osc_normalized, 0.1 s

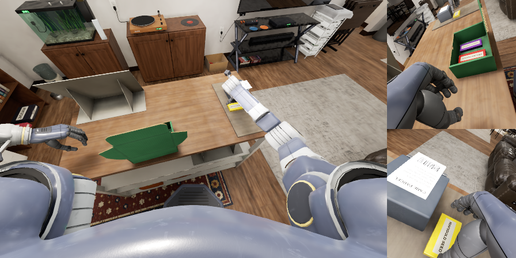R 632 -265 884, 23 6 -97, 26 -97 0, 96, tips 15 -10 124, 22 103 125, 4 104 125, -12 104 122, -27 98 105. L 295 488 975, -5 -21 -98, -61 78 -13, 26, tips 15 -26 124, 21 -67 125, 4 -67 125, -12 -67 122, -28 -70 109. Base. Head 0 60. Camera 73 2 1483, 51 0 -86, 0 -100 0

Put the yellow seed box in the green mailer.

[0.000, 0.002, -0.007, 0.000, 0.000, 0.000, -1.00, 0.000, 0.000, 0.000, 0.000, 0.000, 0.000, 0.000, 0.000, 0.000, 0.000, 0.000, 0.000, 0.000, 0.000, 0.000, 0.000, 0.000, 0.000, 0.000, 0.000, 0.000, 0.46, 0.000, 0.000, 0.000, 0.000, 0.000, 0.000, 0.000, 0.000, 0.000, 0.000, 0.000, 0.000, 0.000, 0.000, 0.000, 0.000, 0.000, 0.000, 0.000, 0.000]
